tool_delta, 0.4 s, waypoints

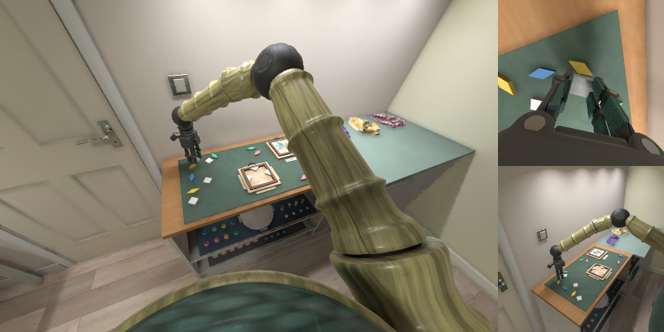R -285 559 669, 0 100 1, 25 -1 97, 33. Base. Camera 642, 0 68 73, 100 0 0

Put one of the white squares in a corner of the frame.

R344508499501500463496 B500500500
